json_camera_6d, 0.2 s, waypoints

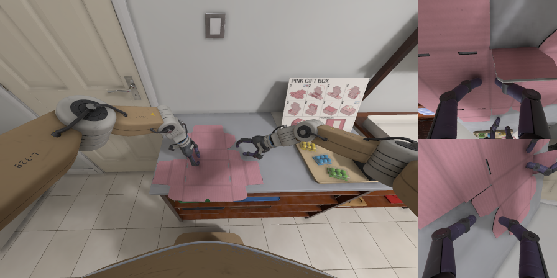R 167 54 706, -57 27 78, -67 -70 -25, 41, tips 0 -29 146, 0 28 146. L -53 101 693, 34 61 72, 0 -76 65, 23, tips 0 22 143, 0 -18 143. Base. Head 0 49. Camera 605, 0 -66 -75
{"right": {"position": [0.167, 0.054, 0.706], "rotation": [-0.474, 0.663, -0.580, -0.674, -0.697, -0.245], "gripper": 0.041, "thumb": [0.000, -0.029, 0.146], "index": [0.000, 0.028, 0.146]}, "left": {"position": [-0.053, 0.101, 0.693], "rotation": [-0.939, 0.221, 0.265, 0.002, -0.764, 0.645], "gripper": 0.023, "thumb": [0.000, 0.022, 0.143], "index": [0.000, -0.018, 0.143]}, "base": [0.000, 0.000, 0.000], "head": [0.002, 0.850]}

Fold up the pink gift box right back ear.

{"right": {"position": [0.165, 0.053, 0.706], "rotation": [-0.473, 0.663, -0.580, -0.675, -0.696, -0.246], "gripper": 0.041, "thumb": [0.000, -0.029, 0.146], "index": [0.000, 0.029, 0.146]}, "left": {"position": [-0.055, 0.110, 0.696], "rotation": [-0.941, 0.221, 0.257, 0.001, -0.757, 0.654], "gripper": 0.016, "thumb": [0.000, 0.022, 0.145], "index": [0.000, -0.019, 0.145]}, "base": [0.000, 0.000, 0.000], "head": [0.002, 0.850]}
